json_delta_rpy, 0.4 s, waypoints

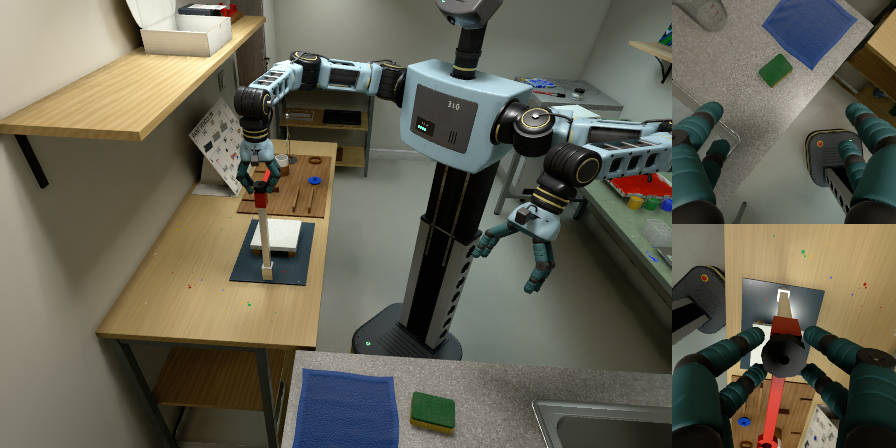R 583 -207 344, 1 0 -100, 81 -58 1, 31, tips 18 -23 131, 19 24 131, -19 23 131, -19 -23 131. L 402 389 374, 42 -3 -91, -9 -100 0, 99, tips 19 58 131, 19 -57 131, -19 -58 131, -19 58 131. Base. Camera 1031 563 886, -55 -58 -60, -74 67 4

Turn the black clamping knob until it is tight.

{"right": {"position": {"x": -0.9, "y": 0.2, "z": -0.8}, "rotation": {"roll": 0.0, "pitch": 0.2, "yaw": 41.8}, "grip": 0.18, "thumb": {"thumb_x": 0.0, "thumb_y": 5.6, "thumb_z": 0.2}, "index": {"index_x": 0.0, "index_y": -5.0, "index_z": 0.0}, "middle": {"middle_x": 0.0, "middle_y": -4.5, "middle_z": 0.1}, "ring": {"ring_x": 0.0, "ring_y": 6.0, "ring_z": 0.0}}, "left": {"position": {"x": 0.0, "y": 0.8, "z": 0.2}, "rotation": {"roll": 0.1, "pitch": 0.6, "yaw": -0.1}, "thumb": {"thumb_x": 0.0, "thumb_y": -0.2, "thumb_z": 0.4}, "index": {"index_x": 0.0, "index_y": -0.3, "index_z": -0.1}, "middle": {"middle_x": 0.0, "middle_y": -0.2, "middle_z": 0.0}, "ring": {"ring_x": 0.0, "ring_y": 0.5, "ring_z": 0.2}}, "base": {"forward": 0.1, "left": 0.5, "turn_left": 0.0}}
